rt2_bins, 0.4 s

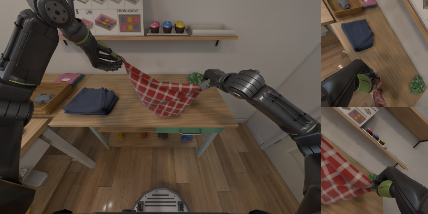R 533 -205 1125, 43 4 -90, 90 7 43, 0, tips 14 47 124, 23 53 126, 3 49 126, -13 47 121, -28 49 109. L 558 176 1243, 40 -74 -54, -29 -66 69, 0, tips 15 -45 123, 22 -52 126, 5 -48 126, -12 -47 122, -28 -49 109. Base. Head 0 46. Camera 104 0 1429, 70 0 -72, 0 -100 0

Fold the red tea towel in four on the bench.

0 131 126 143 128 128 128 254 128 128 128 128 128 128 128 128 128 128 128 128 128 128 128 124 137 111 118 175 143 255 128 128 128 128 128 128 128 128 128 128 128 128 128 128 128 128 128 128 128 128
